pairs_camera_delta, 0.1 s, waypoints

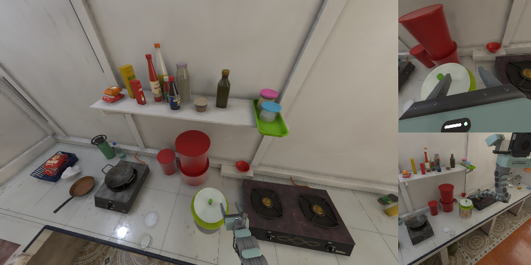R 175 426 777, -7 -14 99, 100 -5 6, 77. Base. Camera 1253, 0 -73 -68

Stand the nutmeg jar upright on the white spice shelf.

position x=+0 y=-1 z=+1 rotation rx=-0.2 ry=+0.0 rz=-0.1 | base forward=+90 left=+70 turn_left=-7.8
